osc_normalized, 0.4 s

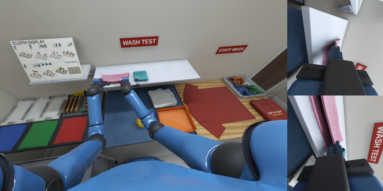R 745 80 1188, 92 9 -38, 38 4 92, 7. L 753 291 1188, 92 4 -38, 38 2 92, 3. Base. Head -6 52. Camera 105 -8 1761, 61 -7 -79, -11 -99 0

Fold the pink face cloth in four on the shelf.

[-0.010, 0.001, -0.004, 0.009, -0.012, 0.000, 1.00, -0.007, 0.000, -0.010, -0.003, -0.015, 0.007, 0.98, 0.000, 0.000, 0.000, 0.000, 0.000]
